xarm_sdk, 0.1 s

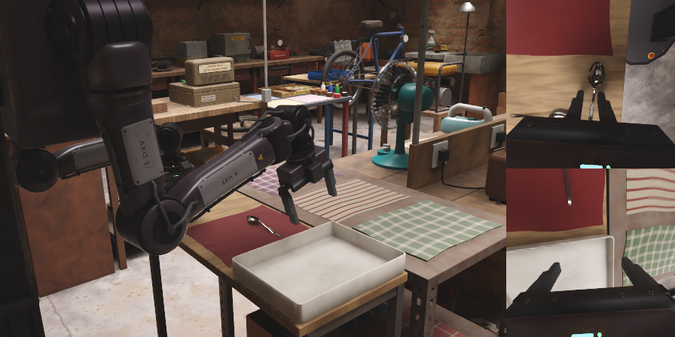R 510 -179 121, 31 0 -95, 95 0 31, 110. L 369 205 26, 4 -1 -100, -99 15 -4, 25. Base. Camera -176 -902 526, 56 77 -30, 80 -59 -3
right.set_servo_cartesian([510.2, -178.7, 121.4, 162.1, 0.0, 89.9])
right.set_gripper_position(850)
left.set_servo_cartesian([368.6, 205.2, 26.3, -177.4, -0.3, -98.4])
left.set_gripper_position(190)
base.move(0.0, 0.0, 0.0)

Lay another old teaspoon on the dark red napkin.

right.set_servo_cartesian([510.0, -178.9, 121.4, 162.1, 0.1, 89.9])
left.set_servo_cartesian([369.1, 206.2, 17.8, -178.6, -0.2, -98.5])
base.move(0.0, 0.2, 0.0)
